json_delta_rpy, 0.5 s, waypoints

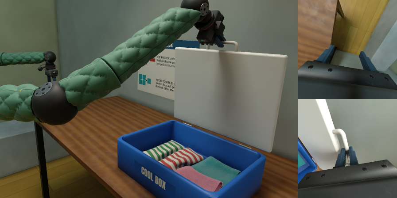R 768 -970 513, 86 -12 -49, 49 -7 87, 12. L 731 298 147, 0 1 -100, 7 100 1, 79. Camera -76 -1317 525, 74 61 -27, 64 -77 3

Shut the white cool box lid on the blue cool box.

{"right": {"position": {"x": -63.2, "y": 8.4, "z": -7.0}, "rotation": {"roll": 0.2, "pitch": 0.3, "yaw": -0.5}, "grip": 0.09}, "left": {"position": {"x": 0.4, "y": -0.1, "z": -0.2}, "rotation": {"roll": 0.1, "pitch": 0.2, "yaw": -0.3}}}
